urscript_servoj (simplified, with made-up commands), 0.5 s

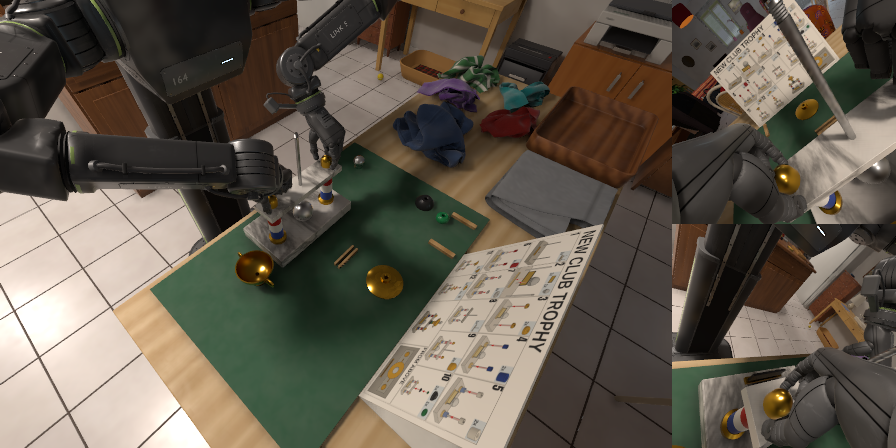R joints 98 39 -114 105 130 -60 -82, 404 -84 177, 0 -1 -100, -63 78 -1, 22, tips 12 15 104, 13 63 106, 5 37 62, -8 34 55, -18 33 50. L joints 105 32 -122 138 46 -78 119, 399 83 176, -3 -2 -100, -100 -6 3, 22, tips 13 -16 104, 13 -63 105, 5 -36 62, -9 -34 55, -18 -33 50. Torso joints 769. Base. Camera 777 -321 657, -39 47 -79, 74 67 3
right: servoj([1.7130, 0.6862, -1.9883, 1.8270, 2.2717, -1.0401, -1.4301])
right: rq_move(185)
right: set_thumb([0.012, 0.015, 0.104])
right: set_index([0.013, 0.063, 0.106])
right: set_middle([0.005, 0.037, 0.062])
right: set_ring([-0.008, 0.034, 0.055])
right: set_little([-0.018, 0.033, 0.050])
left: servoj([1.8353, 0.5644, -2.1288, 2.4002, 0.8077, -1.3588, 2.0777])
left: rq_move(186)
left: set_thumb([0.013, -0.016, 0.104])
left: set_index([0.013, -0.063, 0.105])
left: set_middle([0.005, -0.036, 0.062])
left: set_ring([-0.009, -0.034, 0.055])
left: set_little([-0.018, -0.033, 0.050])
set_torso([0.769])
set_base([0.000, 0.000, 0.0000])

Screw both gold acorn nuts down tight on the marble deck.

right: servoj([1.6883, 0.5879, -1.9564, 1.7223, 2.3076, -1.2526, -1.7028])
right: rq_move(184)
right: set_index([0.013, 0.063, 0.105])
right: set_middle([0.005, 0.037, 0.061])
right: set_ring([-0.008, 0.034, 0.056])
right: set_little([-0.018, 0.033, 0.049])
left: servoj([1.9911, 0.3337, -2.2460, 2.3370, 1.0339, -1.4011, 2.4860])
left: rq_move(185)
left: set_index([0.013, -0.064, 0.105])
left: set_middle([0.005, -0.036, 0.063])
left: set_ring([-0.009, -0.033, 0.055])
set_base([0.000, 0.000, 0.0002])
